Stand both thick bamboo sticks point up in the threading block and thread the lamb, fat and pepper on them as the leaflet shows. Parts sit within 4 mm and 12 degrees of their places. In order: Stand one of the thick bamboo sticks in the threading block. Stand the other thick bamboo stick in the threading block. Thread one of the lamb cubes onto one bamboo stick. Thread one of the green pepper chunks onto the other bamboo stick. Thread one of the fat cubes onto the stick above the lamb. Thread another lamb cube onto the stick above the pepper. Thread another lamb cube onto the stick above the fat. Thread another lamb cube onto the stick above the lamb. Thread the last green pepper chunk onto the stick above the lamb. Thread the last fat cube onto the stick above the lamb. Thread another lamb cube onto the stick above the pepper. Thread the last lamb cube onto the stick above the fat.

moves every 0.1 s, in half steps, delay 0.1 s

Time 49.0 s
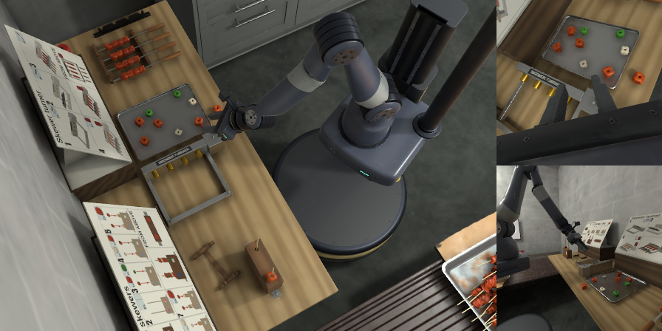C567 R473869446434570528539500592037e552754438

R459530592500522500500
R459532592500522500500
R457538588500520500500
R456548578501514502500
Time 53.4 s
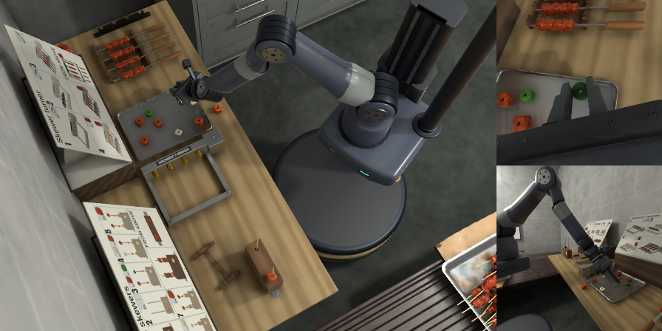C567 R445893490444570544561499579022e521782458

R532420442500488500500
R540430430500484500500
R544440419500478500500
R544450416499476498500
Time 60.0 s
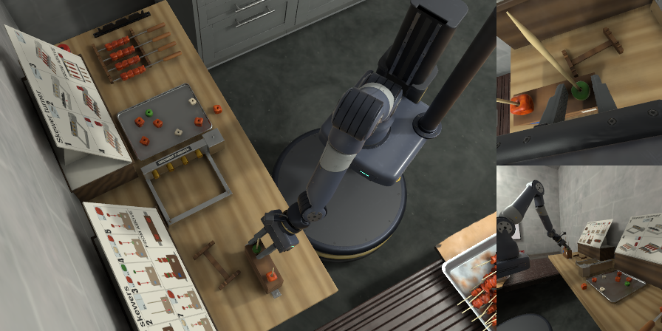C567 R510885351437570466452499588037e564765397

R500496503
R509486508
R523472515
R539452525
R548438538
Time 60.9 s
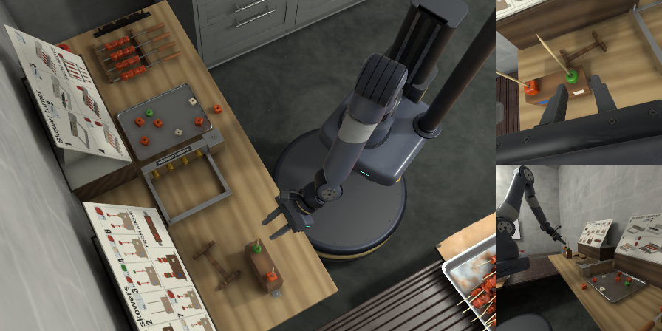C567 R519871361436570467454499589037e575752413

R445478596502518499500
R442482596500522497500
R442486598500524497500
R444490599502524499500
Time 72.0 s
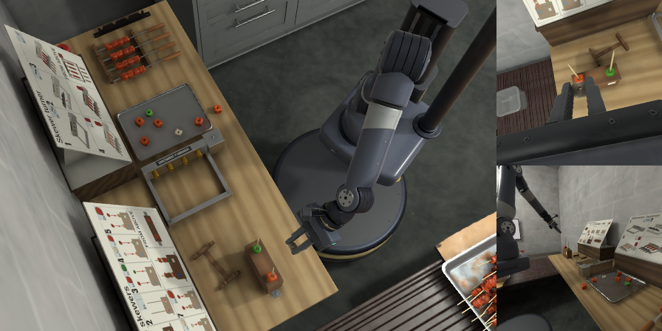C567 R533846340442575469452499588020e587747422

R498502486
hold
R500498503
R500498503502500499500
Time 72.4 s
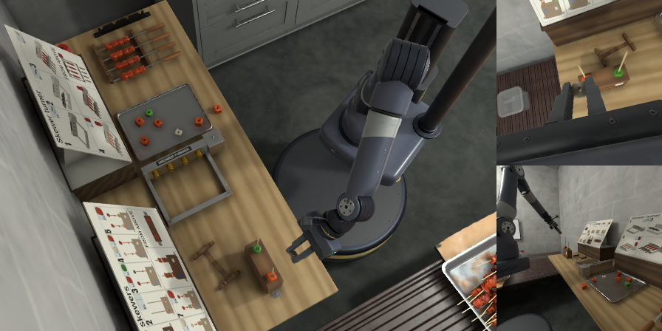C567 R533846337442575469452499588020e586748418

hold
hold
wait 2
R498498504
R497498505
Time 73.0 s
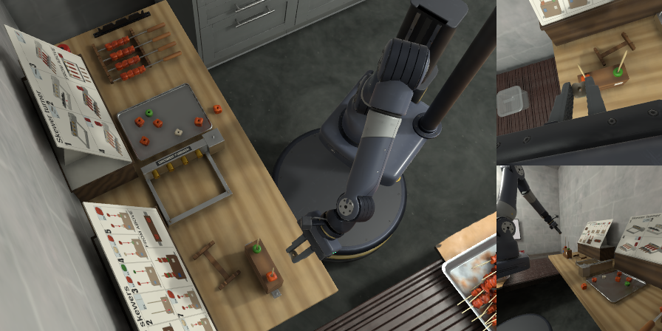C567 R533846337442576470452499588020e586748418

hold
hold
hold
R488500495
R474500488
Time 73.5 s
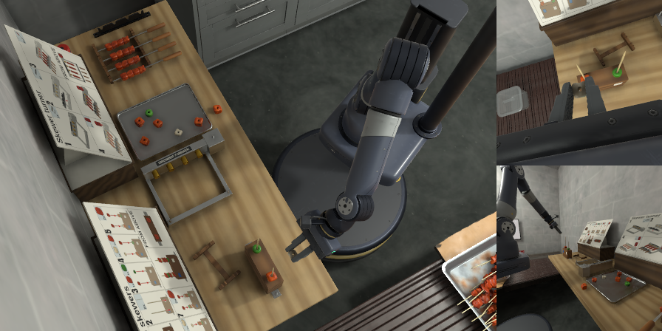C567 R532846338442576469452499588020e586748418

R462502480
R457502476498500501500
R458508478
R466512481
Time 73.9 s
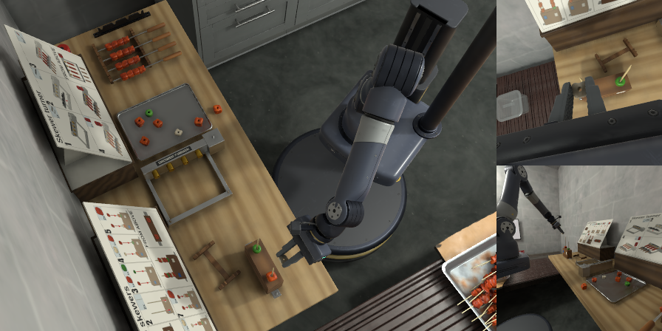C567 R526847334442576470452499588020e583750414

R481518490
R493524498
R498528501
R500532503
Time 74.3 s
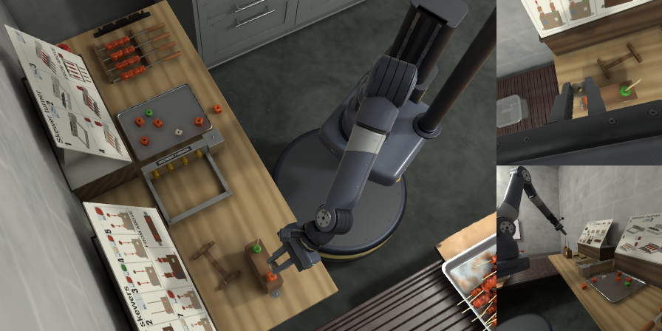C567 R520851331442576469452499588020e580753409

R501540502
R501550502
R500558503
R501560504
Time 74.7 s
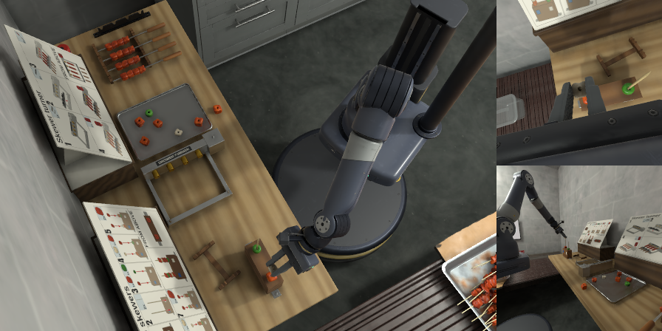C567 R520858331442575469452499588020e577756404

R501562504
R501558502
R501548502
R503536503
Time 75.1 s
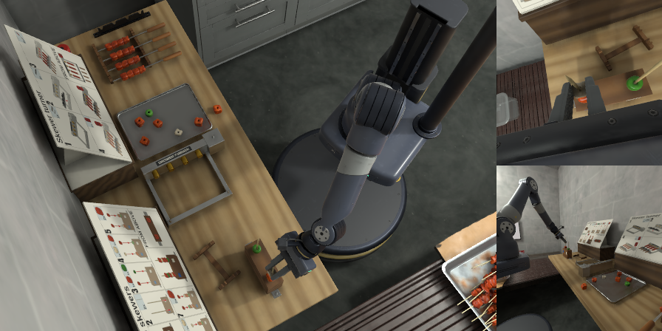C567 R521872331442575469452499588020e574761397

R501526504
R500518503
hold
hold
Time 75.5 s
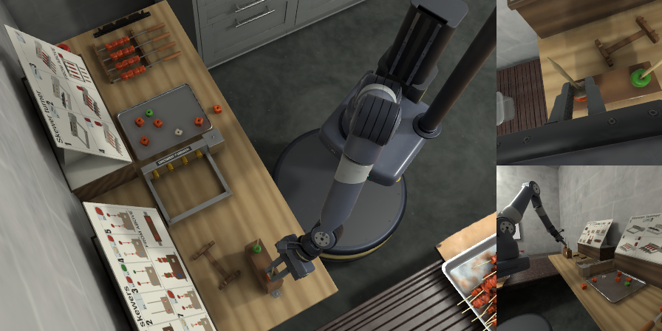C567 R521879331442575469452499588020e573765393

R501502502500500500513
hold
hold
hold
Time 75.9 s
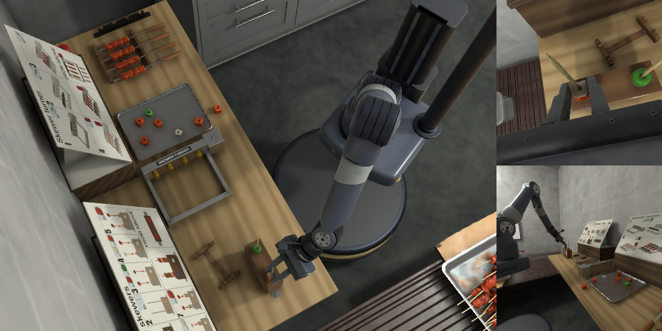C567 R521880331442575469452499588030e573765393

R501496504
R509486508
R523470515
R540448526
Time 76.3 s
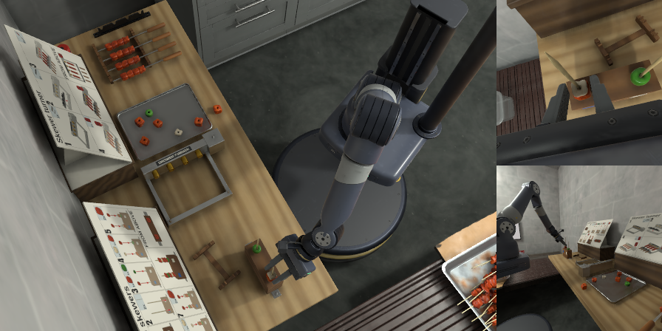C567 R522879332442575469452499588033e573764393

R552436540
R541432555500502500500
R515440568500506500504
R478454583500512500500
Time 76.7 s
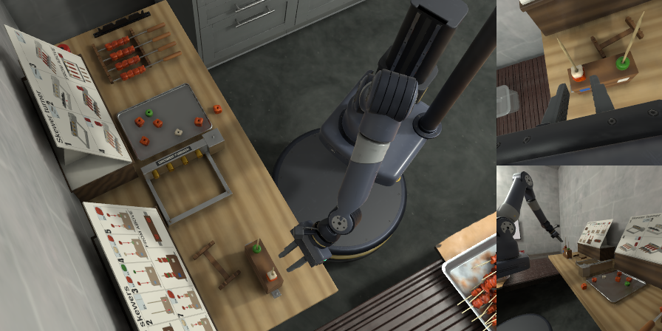C567 R531867339442575469452499588033e581754405

R448472591501518502500
R430484590501522502500
R424492587501526502500
R424496587500528503500
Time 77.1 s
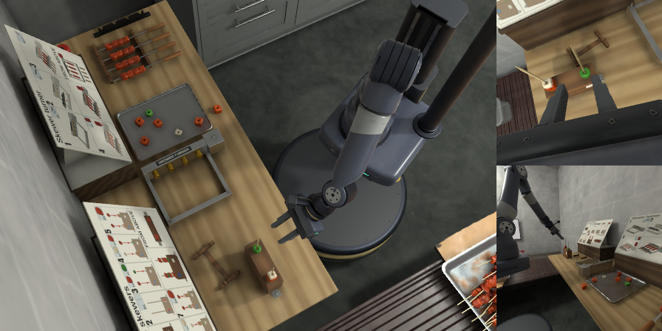C567 R523860358438575476463498593037e582749418

R424498587500530503500
R424502587501530504500
R423504588501530504500
R424506587500528503500
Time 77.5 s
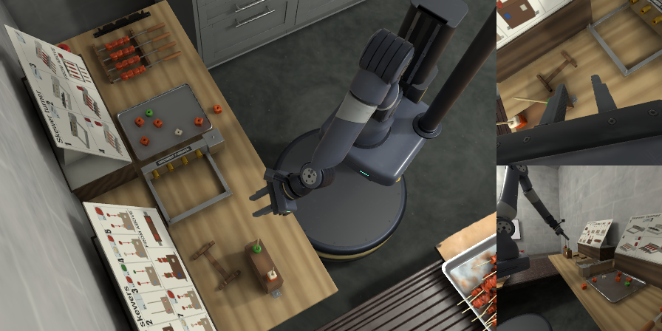C567 R507859377433574490484498599037e577748423

R424508587500530503500
R426512586501530504500
R427514584503528503500
R424516587501530502500
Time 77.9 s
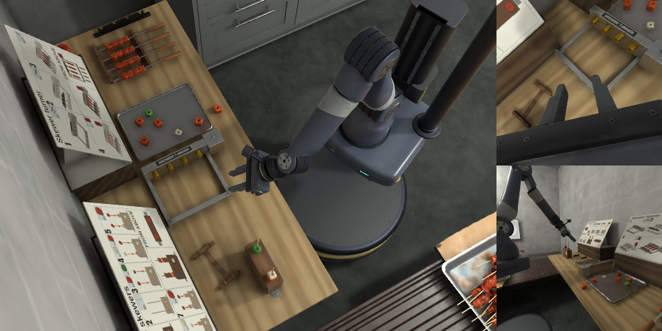C567 R493861393431573503502498600037e569750425

R426518583500530503500
R427522584501528504500
R426524586501528504500
R427526584500530503500
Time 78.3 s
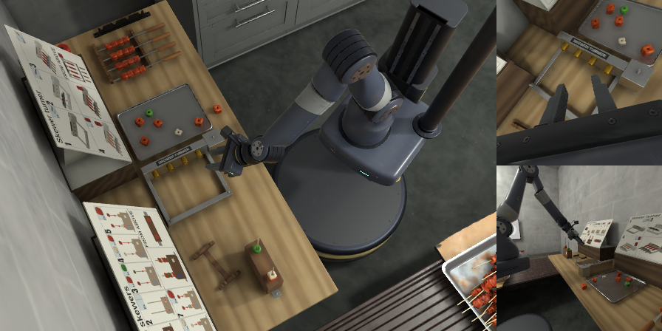C567 R478865412432571518524498597037e557754426

R427530582500530503500
R431532579501528504500
R430534582501528504500
R431538579500526503500
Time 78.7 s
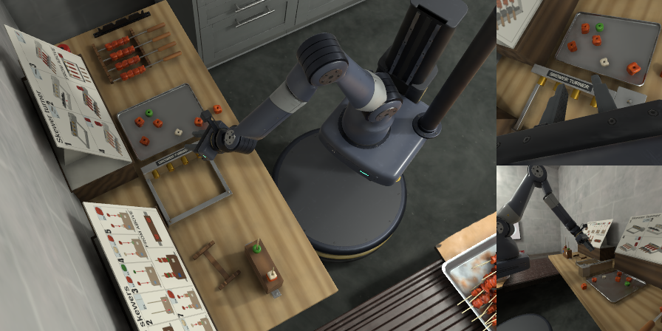C567 R461872432437570534546498589037e544761429

R432544575501522502500
R436554567501518502500
R439566561501514502500
R449570548
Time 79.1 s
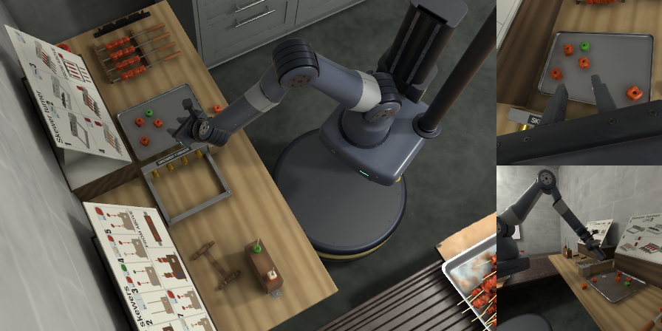C567 R447882449443569545561499580037e529773433

R460568533
R473552520500500503500
R485532513
R494514505
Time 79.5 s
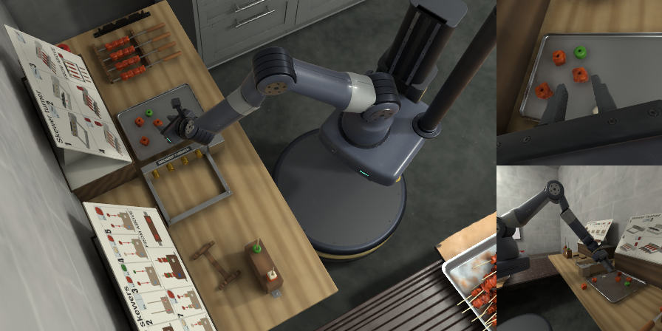C567 R438895457444569547563498578037e519786437

hold
hold
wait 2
R502498499
R503498497
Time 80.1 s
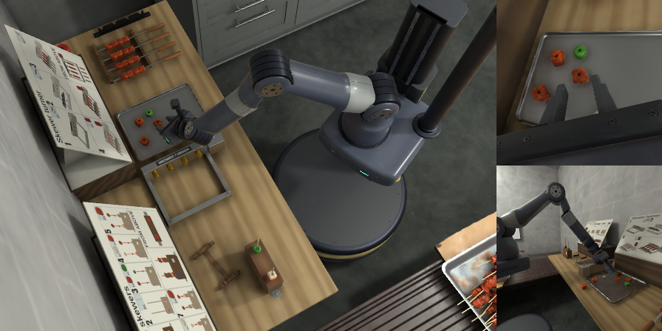C567 R437898458444568546563499578037e518788437

hold
hold
hold
R492510509
R483522517499502498500
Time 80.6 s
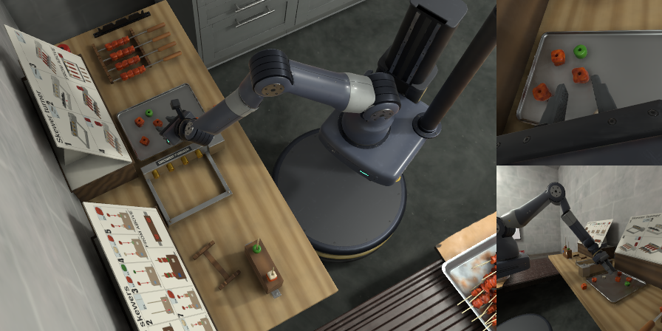C567 R437898458444568546563499578037e518788437

R477528522
R477530522502502499500
R480524517
R486516512
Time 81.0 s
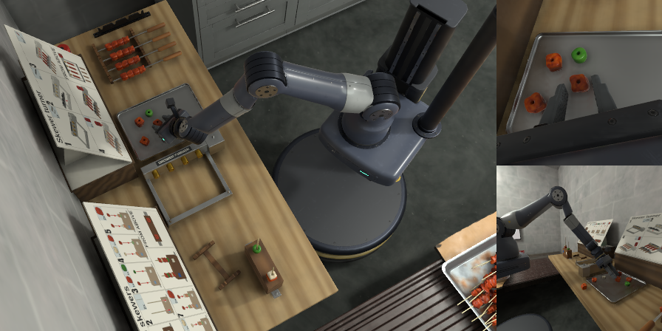C567 R432904462445569547564498577037e514794439

R494508508
hold
hold
hold
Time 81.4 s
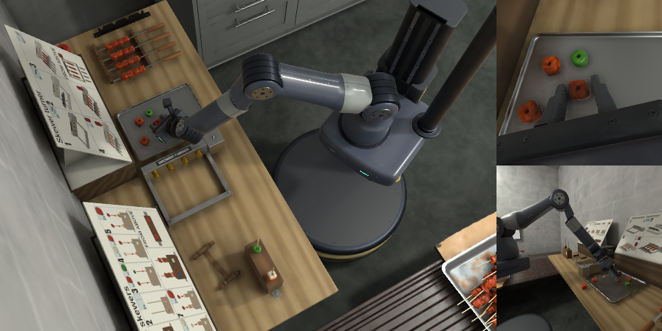C567 R430906464445569547564498577037e512797440

R503498500498500501493
hold
hold
R500498500500500500493
hold
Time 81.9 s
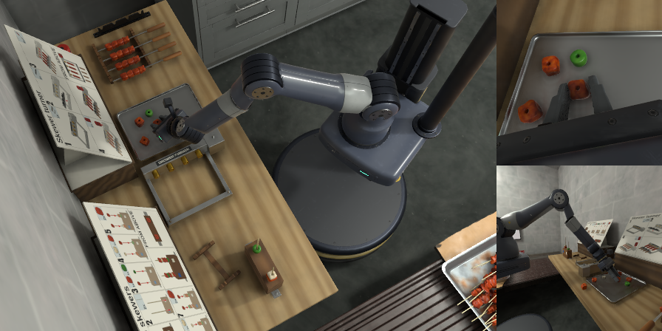C567 R430906464445569547564499577030e512797441

R502498499500500500493
hold
R503498500500500500493
R501490502
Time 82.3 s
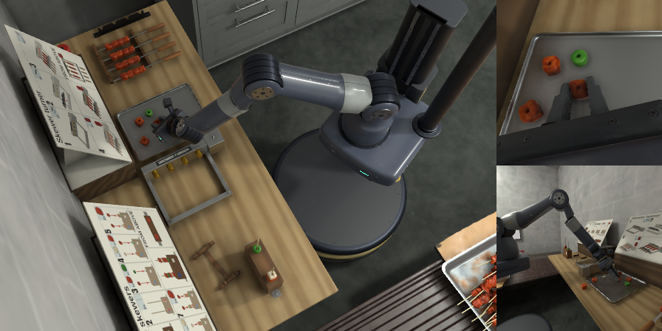C567 R430906463445569547564499577024e512797440

R501474502
R503448497
R508420494500498500500
R519408482500494500500
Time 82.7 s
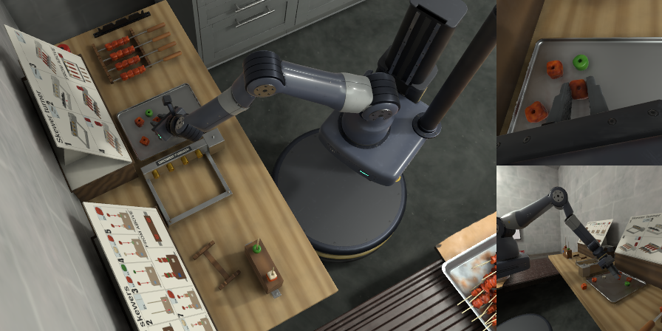C567 R430901463445569547564499577024e514793441

R530408467500490500500
R541416453500486500500
R549426440500480500500
R556436433500476500500
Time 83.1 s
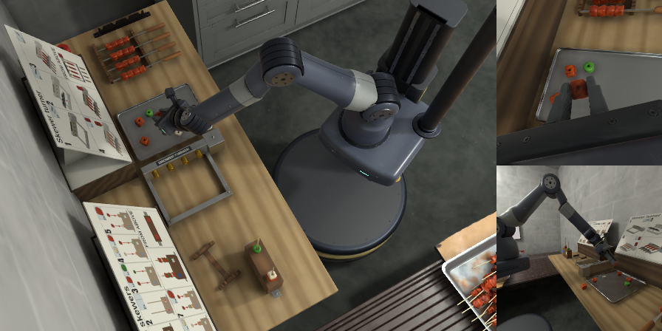C567 R436882457442569543558499581024e525777439

R560446429500474500500
R563450426500470500500
R566452426500470500500
R567454428500472500500
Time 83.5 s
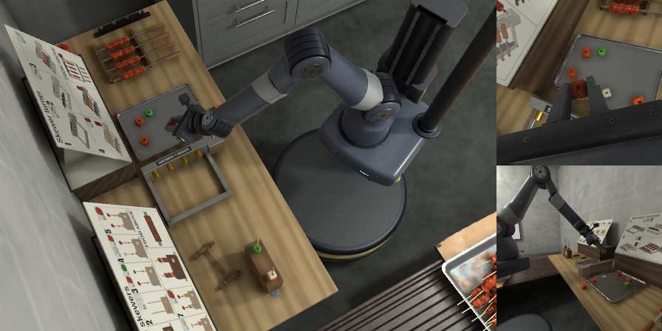C567 R446870443435569533544499590024e539763435

R569456427500470500500
R567460428500470500500
R571462425499470498500
R572464427499472498500
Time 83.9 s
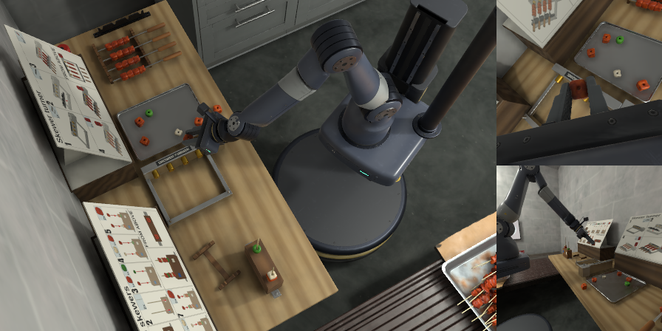C567 R462860425429568516520499598024e555754433

R575466427500472500500
R577470427500470500500
R577472427500470500500
R577476427499470498500
